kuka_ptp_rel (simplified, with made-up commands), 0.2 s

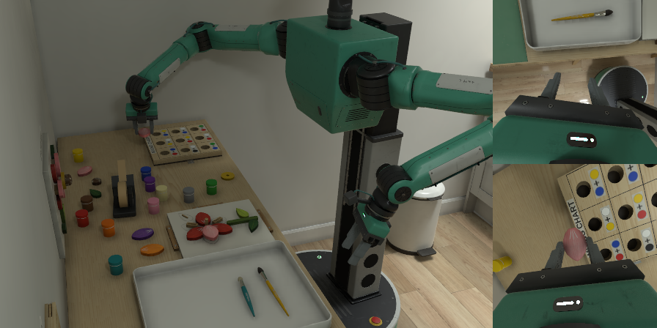R joints 79 58 -95 93 -109 91 145, 578 -446 97, -9 -33 -94, -96 28 -1, 45. L joints 74 121 -105 133 -101 39 -7, 295 513 123, 39 -14 -91, -34 -94 0, 56. Torso joints 678. Base. Camera 957 1387 936, -35 -81 -47, -92 40 1

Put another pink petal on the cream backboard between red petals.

R: PTP_REL {A1 -0.03, A2 -1.32, A3 -0.33, A4 4.19, A5 -2.10, A6 0.01, A7 -2.40}
R: GRIP(34.9)
